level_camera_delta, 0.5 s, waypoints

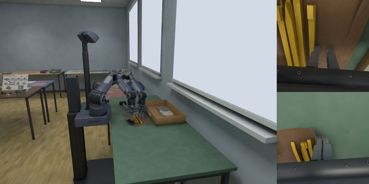R -62 622 1426, 0 100 0, -98 0 -20, 2. L 26 672 1568, -6 98 -17, 96 10 27, 16. Base. Camera 688, 0 25 97, 100 0 0

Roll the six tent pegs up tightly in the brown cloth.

R500500500500500500498 L495500499500500500508 B500500500
